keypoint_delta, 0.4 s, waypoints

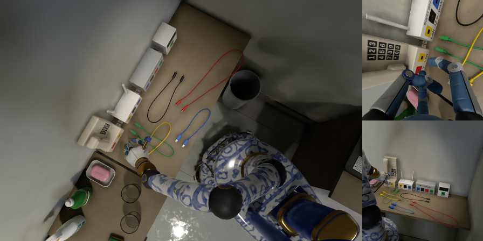R -231 1246 45, -47 68 56, 44 73 -52, 31, tips 0 28 102, 19 11 146, -19 11 146. Base. Camera 1360, -1 99 11, 100 1 0

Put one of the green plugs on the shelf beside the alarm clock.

R500559500502503497498497502t500500499i500500501m500500501 B500500500
